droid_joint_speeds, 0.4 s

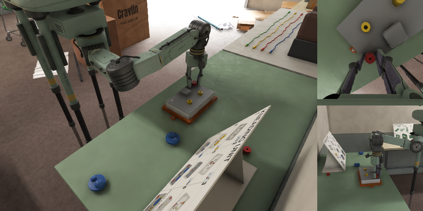R joints 22 99 -78 104 102 -99 -57, 638 251 71, 0 0 -100, -62 -78 0, 35. Torso joints 621. Base. Camera 1060 -445 622, -52 54 -66, 74 67 -3

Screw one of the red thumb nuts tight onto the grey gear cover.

[0.00, 0.01, 0.00, 0.00, 0.00, 0.01, -2.00, 0.71, 0.000, 0.000, 0.000, 0.000]
